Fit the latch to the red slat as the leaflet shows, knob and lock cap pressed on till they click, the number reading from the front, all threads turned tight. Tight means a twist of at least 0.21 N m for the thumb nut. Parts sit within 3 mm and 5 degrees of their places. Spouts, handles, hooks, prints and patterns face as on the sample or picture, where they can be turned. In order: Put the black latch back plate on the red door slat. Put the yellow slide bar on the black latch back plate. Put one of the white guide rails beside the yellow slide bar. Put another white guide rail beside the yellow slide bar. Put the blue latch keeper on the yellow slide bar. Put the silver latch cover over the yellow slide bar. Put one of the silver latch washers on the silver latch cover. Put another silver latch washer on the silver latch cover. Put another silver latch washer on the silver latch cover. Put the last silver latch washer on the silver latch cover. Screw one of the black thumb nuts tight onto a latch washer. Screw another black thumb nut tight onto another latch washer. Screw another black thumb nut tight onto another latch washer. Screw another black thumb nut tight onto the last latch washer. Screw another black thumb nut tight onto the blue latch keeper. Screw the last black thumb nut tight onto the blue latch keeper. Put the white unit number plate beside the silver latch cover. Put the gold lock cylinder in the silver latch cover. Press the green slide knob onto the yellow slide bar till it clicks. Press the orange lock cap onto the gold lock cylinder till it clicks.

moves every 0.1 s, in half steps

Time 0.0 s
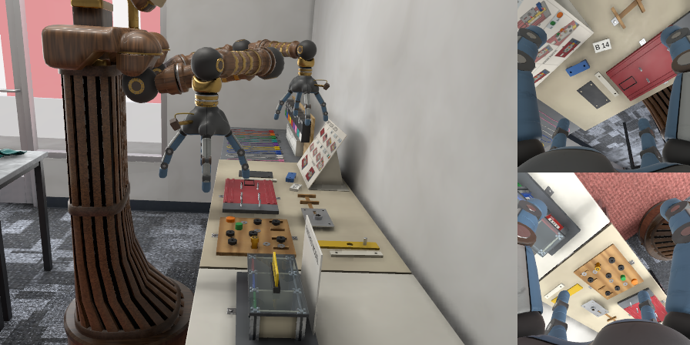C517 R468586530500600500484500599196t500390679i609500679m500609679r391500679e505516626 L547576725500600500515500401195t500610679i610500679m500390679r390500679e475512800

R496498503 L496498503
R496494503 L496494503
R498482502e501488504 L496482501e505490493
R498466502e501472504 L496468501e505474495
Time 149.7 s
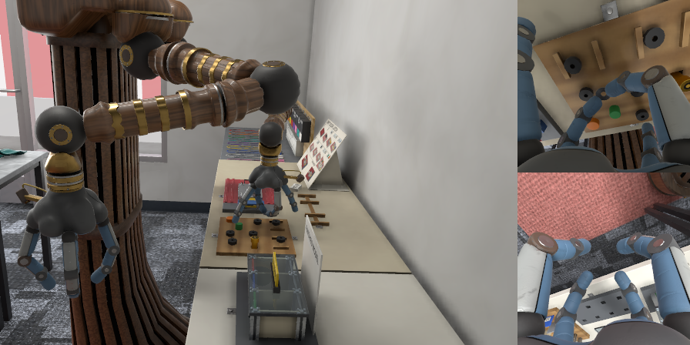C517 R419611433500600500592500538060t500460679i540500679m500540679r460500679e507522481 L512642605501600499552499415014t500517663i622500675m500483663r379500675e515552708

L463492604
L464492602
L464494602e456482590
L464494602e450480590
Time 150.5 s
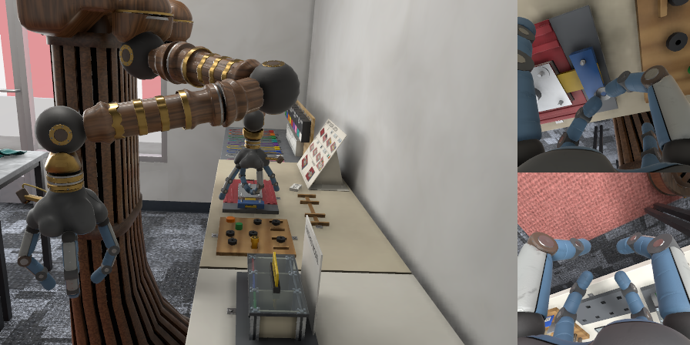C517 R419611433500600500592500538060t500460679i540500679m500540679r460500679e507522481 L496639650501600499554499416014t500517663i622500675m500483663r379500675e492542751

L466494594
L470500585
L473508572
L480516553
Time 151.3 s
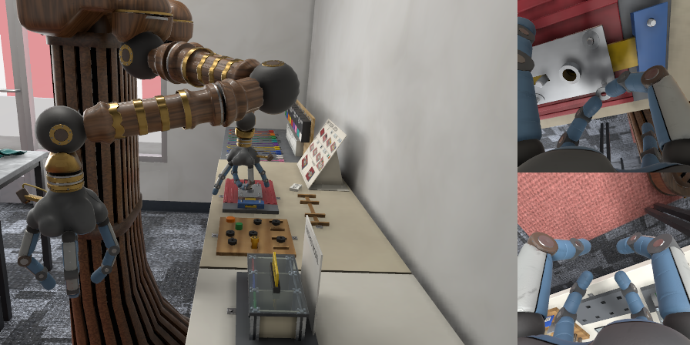C517 R419611433500600500592500538060t500460679i540500679m500540679r460500679e507522481 L488645673499600500554500416014t500517663i622500675m500483663r379500675e472535768

hold
hold
hold
L500504502499498498500
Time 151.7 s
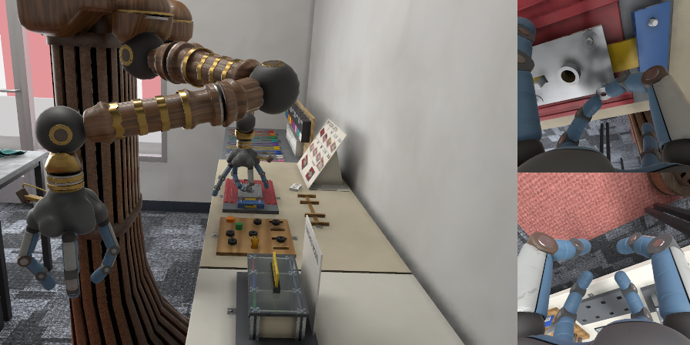C517 R419611433500600500592500538060t500460679i540500679m500540679r460500679e507522481 L488646673500600500554500416014t500517663i622500675m500482663r379500675e473535767

L500510500
L498516501
L498520501
L500518502
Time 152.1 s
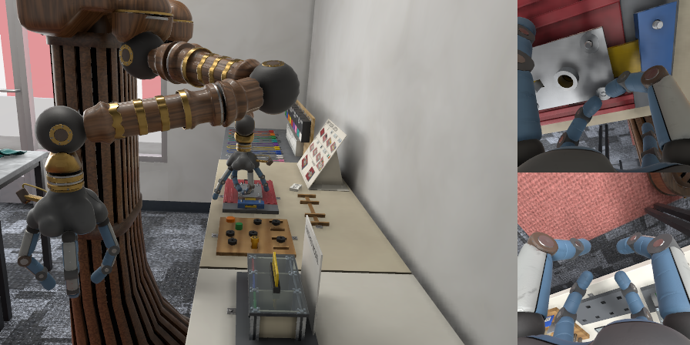C517 R419611433500600500592500538060t500460679i540500679m500540679r460500679e507522481 L488649673500600500555500416014t500517663i622500675m500482663r379500675e472538767

L498514501
hold
hold
hold
Lt500498499m500503499
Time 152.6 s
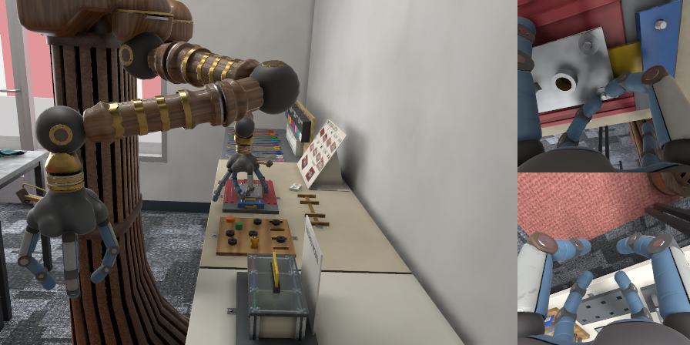C517 R419611433500600500592500538060t500460679i540500679m500540679r460500679e507522481 L488651673500600500555500416014t500517663i622500675m500482663r379500675e472539767

L500498502t500501500m500501500
Lm500499500
L498500501t500502500m500498500
L498500501t500502500m500497500
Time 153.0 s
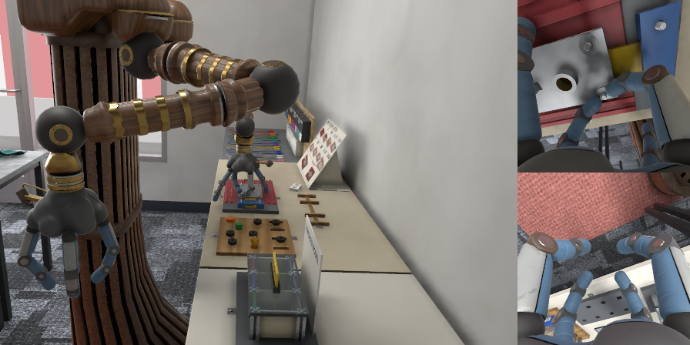C517 R419611433500600500592500538060t500460679i540500679m500540679r460500679e507522481 L488651673500600500555500416016t500518663i622500675m500482663r379500675e472539767

Lt500505500i506500497m500495500r494500497
Lt500508500i515500491m500492500r485500491
L498498501i518500488r484500489
Li515500489r485500489
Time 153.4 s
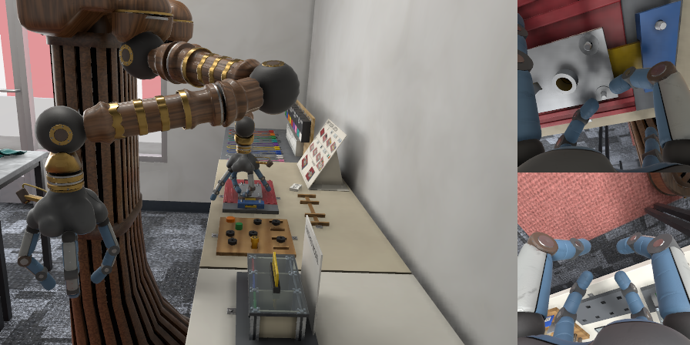C517 R419611433500600500592500538060t500460679i540500679m500540679r460500679e507522481 L488651673500600500555500416031t500526663i635500667m500475663r367500667e472539767

Li510500492r489500491
L498498501r492500494
L498484501i504500496
L498468501r498500498
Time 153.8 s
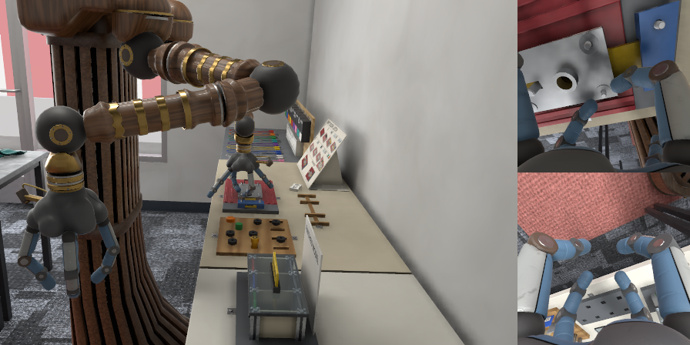C517 R419611433500600500592500538060t500460679i540500679m500540679r460500679e507522481 L488650673500600500555499416034t500527663i644500659m500473663r355500658e472538767

L498460501
L500462502
L500476502
hold
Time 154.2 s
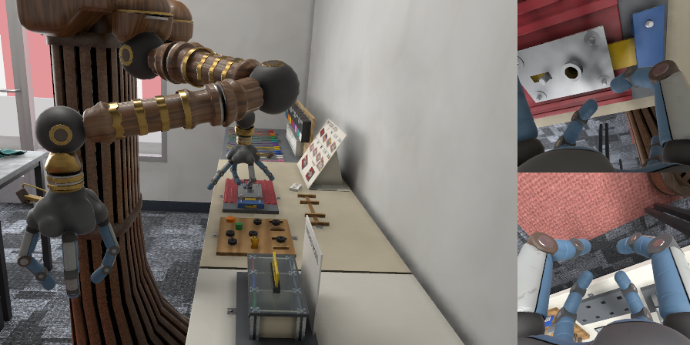C517 R419611433500600500592500538060t500460679i540500679m500540679r460500679e507522481 L488642673500600500555500416034t500527663i646500658m500473663r355500658e472533768

hold
hold
Lt500504502i499500501m500497502r501500501
Lt500521513i490500508m500479513r510500508
Lt500547519i477500516m500456518r522500516
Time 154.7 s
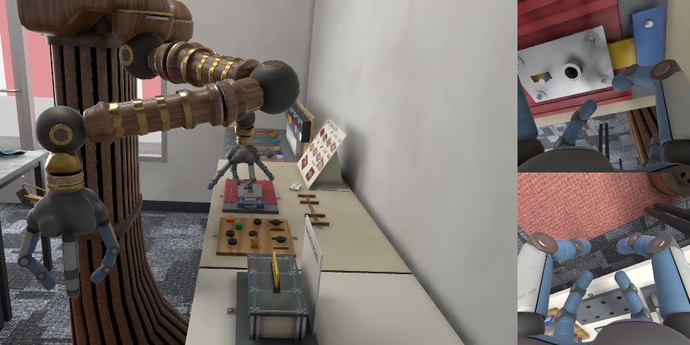C517 R419611433500600500592500538060t500460679i540500679m500540679r460500679e507522481 L488642673500600500555500416046t500533668i643500660m500467668r357500660e472533768

Lt500567513i469500518m500435513r531500518
Lt500558502i474500514m499442504r526500514
Lt500536496m499459497r516500507
hold
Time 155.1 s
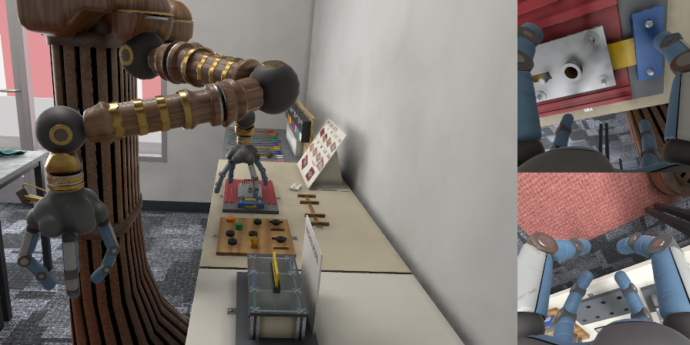C517 R419611433500600500592500538060t500460679i540500679m500540679r460500679e507522481 L488642673500600500555500416188t500605680i612500678m500398681r388500678e472533768

hold
Lm500498499
hold
L498496500t500490500i494500500m500505500r506500500
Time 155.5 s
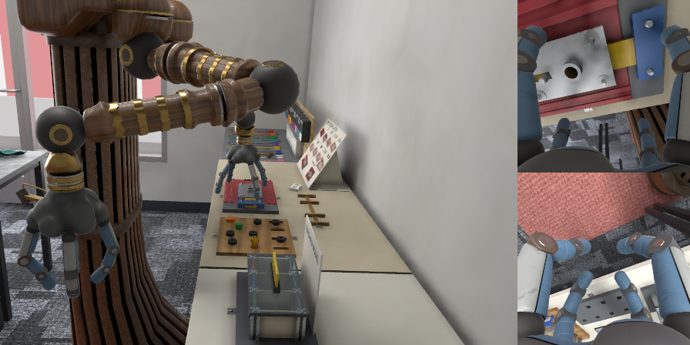C517 R419611433500600500592500538060t500460679i540500679m500540679r460500679e507522481 L488642673500600500555500416195t500610679i610500679m500391679r390500679e472533768

L499488498500498500500t500487500i488500500m500511500r512500500
L500482494500494500500t500489500m500511500r512500500
L501482488500490500500t500493499i490500499m500510499r511500499
L505484479500486500500t500495500i490500500m500511500r512500500
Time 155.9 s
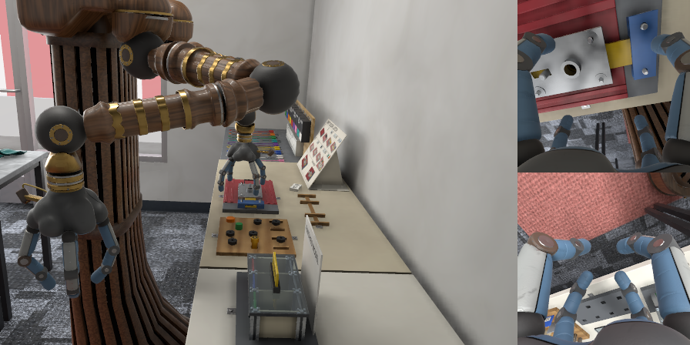C517 R419611433500600500592500538060t500460679i540500679m500540679r460500679e507522481 L489639671500600500558500419172t500596679i597500679m500404679r404500679e473533768

L508484469500482500500t500496500i489500500m500511500r512500500
L509488463500478500500t500494500i489500500m500512500r513500500
L511492455500472498500t500493500i489500500m500511500r512500500
L513496450500468500500t500492500i489500500m500511500r512500500
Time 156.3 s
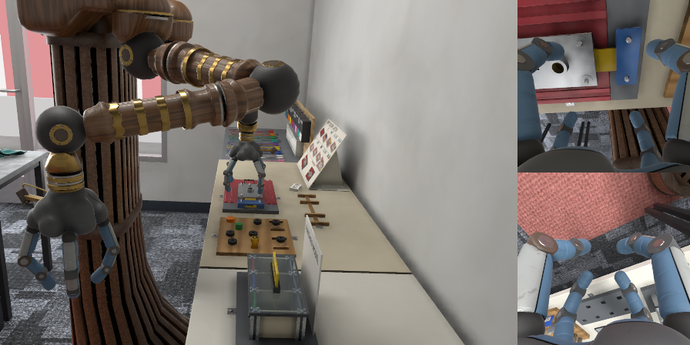C517 R419611433500600500592500538060t500460679i540500679m500540679r460500679e507522481 L491636663500600500572500430151t500588679i583500679m500418679r420500679e478539763

L514498446500466500500t500492500i489500500m500512500r512500500
L515500442500462500500t500492500i489500500m500512500r512500500e529562452
L515500442500460498500t500491500i489500500m500512500r512500500e527564449
L515500442500460498500t500491500i488500500m500512500r512500500e526560447
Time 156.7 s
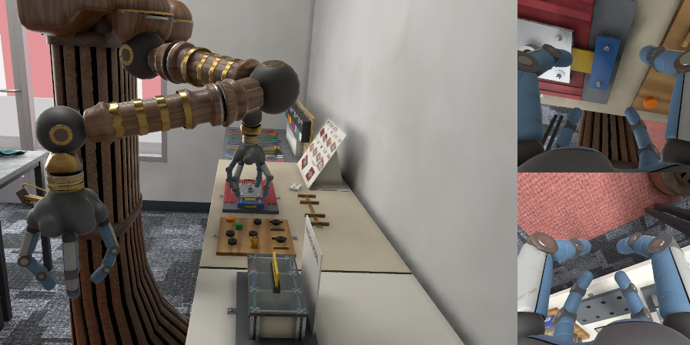C517 R419611433500600500592500538060t500460679i540500679m500540679r460500679e507522481 L495636650500600500589500454126t500578679i570500679m500432679r434500679e485552752

L515500442500460500500t500491500i488500500m500512500r512500500
L515500442498458500500t500489500i488500500m500512500r512500500
L515502442499458498500t500488500i488500500m500512500r512500500
L515500442500460498500t500488500i487500500m500513500r512500500
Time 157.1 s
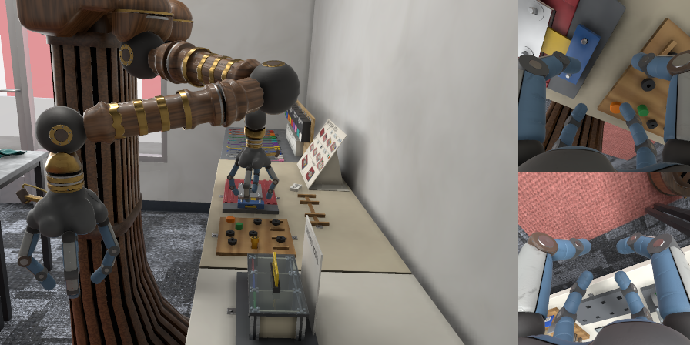C517 R419611433500600500592500538060t500460679i540500679m500540679r460500679e507522481 L499637637500600500599500484098t500564679i556500679m500446679r448500679e490564740

L515500442500460500500t500488500i487500500m500513500r512500500
L514502444500462500500t500488500i487500500m500513500r512500500
L513504448499466498500t500487500i487500500m500513500r512500500
L512504452499470498500t500487500i488500500m500506500r505500500
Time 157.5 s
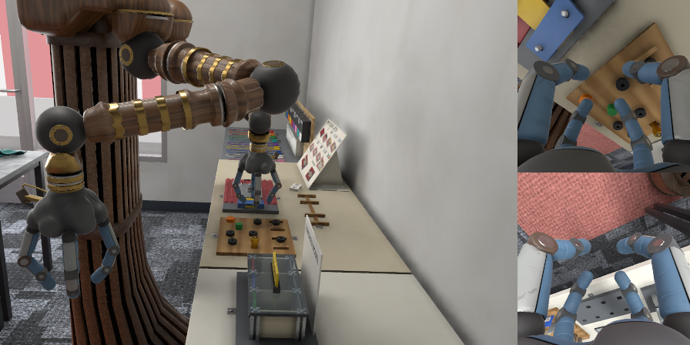C517 R419611433500600500592500538060t500460679i540500679m500540679r460500679e507522481 L502637624500600500599500513067t500548679i540500679m500462679r463500679e493573727

L511508457500472500500t500487500i493500500m500506500r506500500
L509512465498476500500t500488500i495500500r503500500
L507514471499482498500t500491496i484500493m500517493r517500493
L503518480499486498500t500498500i499500500m500502500r501500500
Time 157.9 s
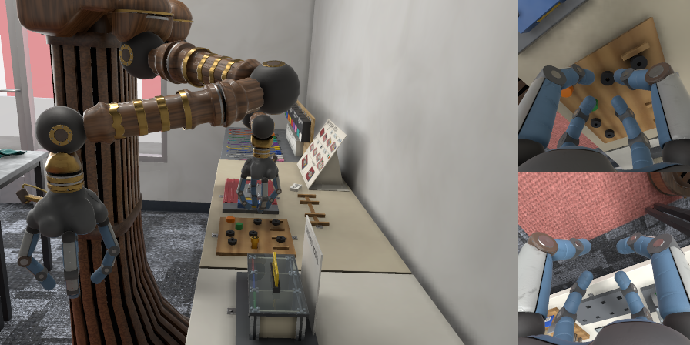C517 R419611433500600500592500538060t500460679i540500679m500540679r460500679e507522481 L505640615499600500595501531043t500533678i529500678m500470678r471500678e495579718

L501522488500488498500t500499501i503500501m500498501
L501522496500490500500
L498518500498494500500
L498512501
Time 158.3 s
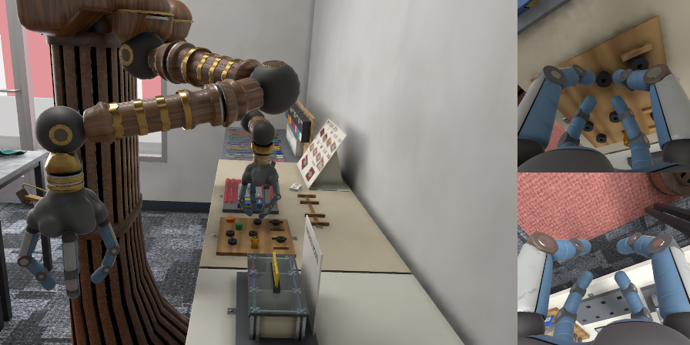C517 R419611433500600500592500538060t500460679i540500679m500540679r460500679e507522481 L505645613500600500592500539043t500532679i531500679m500469679r469500679e493582716

hold
hold
hold
L499504504500498500500
L499512504
